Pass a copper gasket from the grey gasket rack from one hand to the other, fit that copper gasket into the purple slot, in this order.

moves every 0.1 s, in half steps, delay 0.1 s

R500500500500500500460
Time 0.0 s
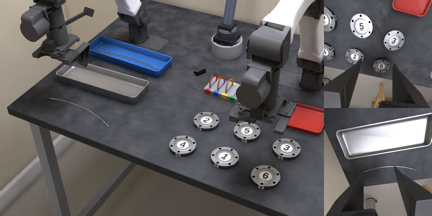C539 R429714568502600499586498449075 L555715494498600500586502450075

R506498494498500503460
R516496487497502508460
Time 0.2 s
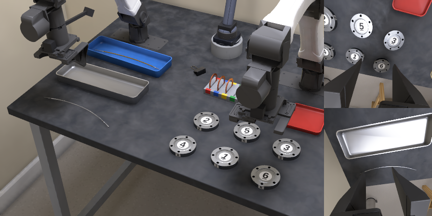C539 R430714568502600499586498449043 L555715494498600500586502450075

R540494476496502509479
R572492463495504511500
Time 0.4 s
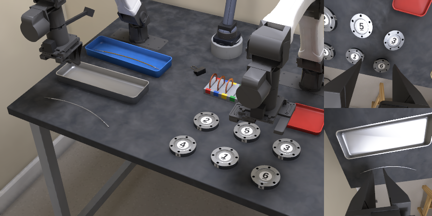C539 R431714567502600499586498449022 L555715494498600500586502450075

R604492454494504513500
R626488451491506513500
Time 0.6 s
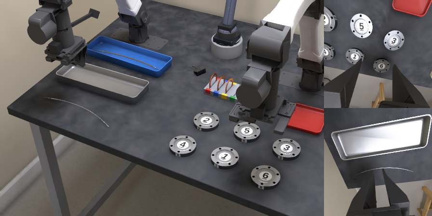C539 R438714564501600500587499450022 L555715494498600500586502450075

R637484456488508514500
R638484464488510514500
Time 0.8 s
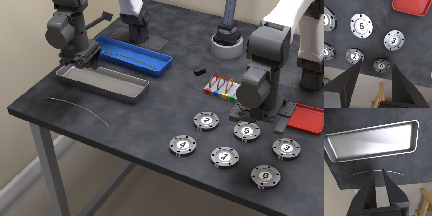C539 R449714561499600500588501452022 L555715494498600500586502450075

R642484473487512513500
R646486481487514513500
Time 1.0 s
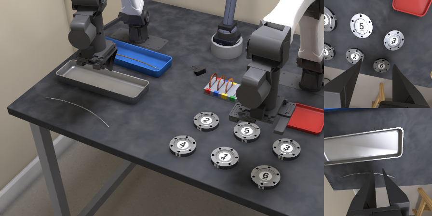C539 R460714559497600499588502452022 L555715494498600500586502450075

R651486489485514512500
R651486496483516511500
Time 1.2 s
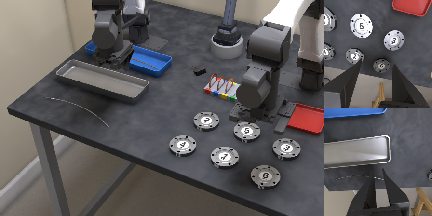C539 R471714558496600498588503453022 L555715494498600500586502450075

R650484505483516508500
R647484513481516507500
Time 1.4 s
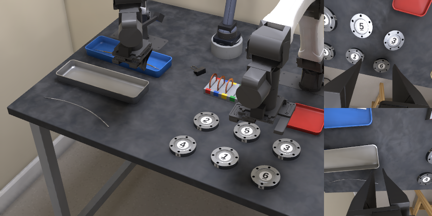C539 R484714558494600496588503453022 L555715494498600500586502450075

R643486522481516504500
R641490533479516503500
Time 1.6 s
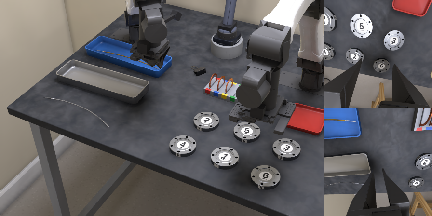C539 R495713560493600494588503452022 L555715494498600500586502450075

R638496533480516501500
R636504522481516500500
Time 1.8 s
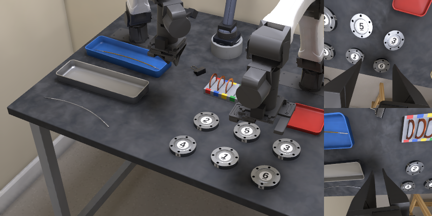C539 R506714564493599492588502452022 L555715494498600500586502450075

R628510509
R613516500
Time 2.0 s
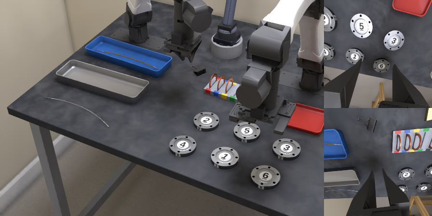C539 R516714567493599489587500451022 L555715494498600500586502450075

R592520491488514500500
R573522483
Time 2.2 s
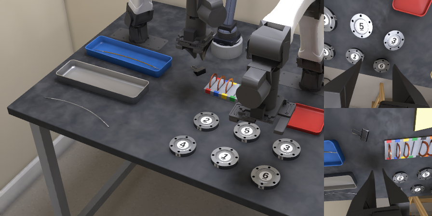C539 R523714568494599488587499450022 L555715494498600500586502450075

R548520481
R529512481
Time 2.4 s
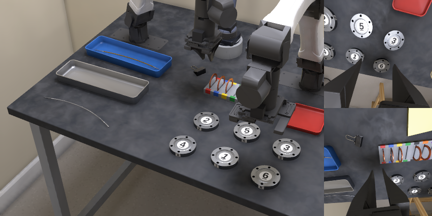C539 R527716569494599488586499449022 L555715494498600500586502450075

hold
hold
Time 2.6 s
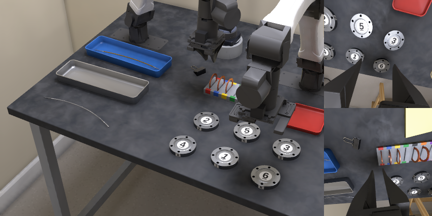C539 R528716568493599487585499447022 L555715494498600500586502450075

R512508482
R512522486496504502500
R512540489498506503500
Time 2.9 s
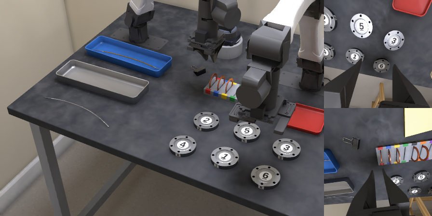C539 R528716568493599487585499447022 L555715494498600500586502450075

R515560488497510501500
R518578488497514501500
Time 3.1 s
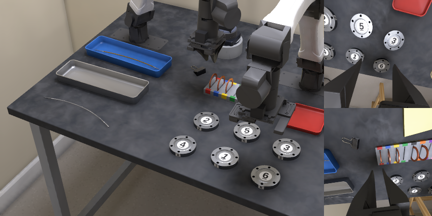C539 R529717568494599486584498446022 L555715494498600500586502450075

R517588489
R518584488497510501500
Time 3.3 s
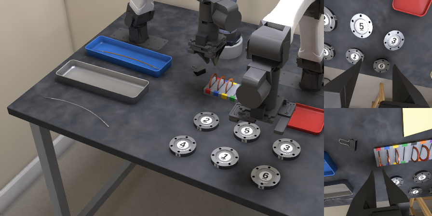C539 R529721568493599487583498444022 L555715494498600500586502450075

R516568487496508499500
R513552487
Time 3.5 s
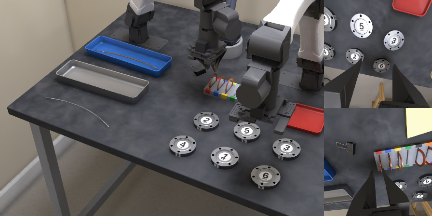C539 R530726568493599488582499442022 L555715494498600500586502450075

R509538489
hold
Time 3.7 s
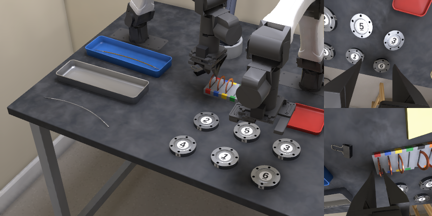C539 R530728567493599487581498441022 L555715494498600500586502450075

R506526494497502501500
hold
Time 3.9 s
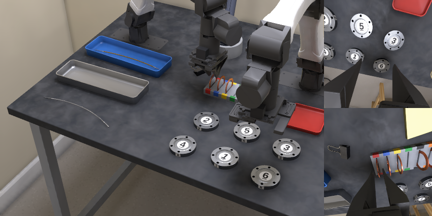C539 R531729567494599486581497441022 L555715494498600500586502450075

hold
R503520499499502502478
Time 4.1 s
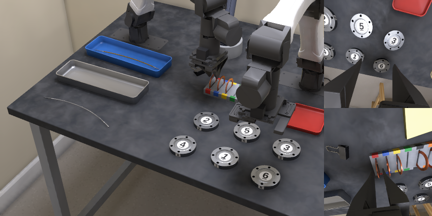C539 R531729566494599486581496441022 L555715494498600500586502450075

hold
hold
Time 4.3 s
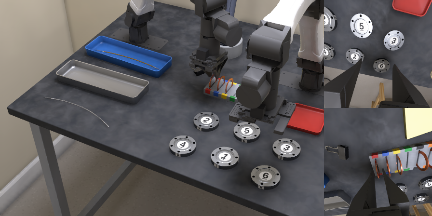C539 R531729566494599486581496441009 L555715494498600500586502450075

hold
R503512499 L499500502500500500460
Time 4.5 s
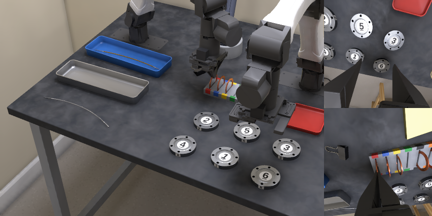C539 R531730566494599486581496441001 L555715494498600500586502450075

R502490501499500502500 L490494505498506506460
R502464501497496501500 L481490511497514512461
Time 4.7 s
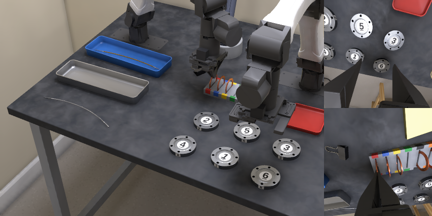C539 R531730566494599486581496441001 L555715494498600500586502450062

R506440506499490497500 L474484521497524519500
R507416507500482493500 L469480532497532527500
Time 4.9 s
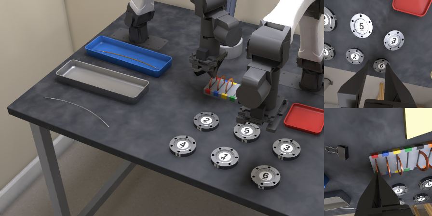C539 R531729566494599486581496441001 L554715494497600501586503449034

R504406505499474490500 L463470542497542534500
R497408501497466486500 L459464545495546540500
